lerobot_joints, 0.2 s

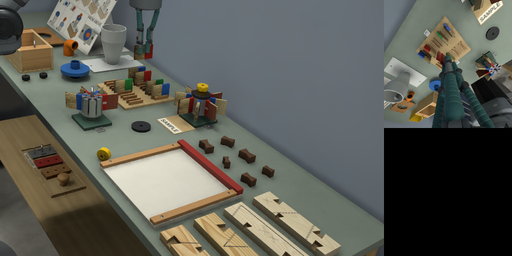R joints -4 10 34 71 -26 89 -33, 641 -43 167, 1 0 -100, -1 -100 0, 14. Torso joints 710. Base. Camera -134 -1292 685, 56 68 -47, 81 -58 12
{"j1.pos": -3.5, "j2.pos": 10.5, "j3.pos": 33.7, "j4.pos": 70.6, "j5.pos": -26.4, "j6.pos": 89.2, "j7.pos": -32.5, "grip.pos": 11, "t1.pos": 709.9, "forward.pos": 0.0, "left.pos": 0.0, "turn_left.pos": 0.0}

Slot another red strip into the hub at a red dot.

{"j1.pos": -2.6, "j2.pos": 13.6, "j3.pos": 22.1, "j4.pos": 85.4, "j5.pos": -25.2, "j6.pos": 86.2, "j7.pos": -35.2, "grip.pos": 7, "t1.pos": 709.8, "forward.pos": 0.0, "left.pos": 0.0, "turn_left.pos": 0.0}
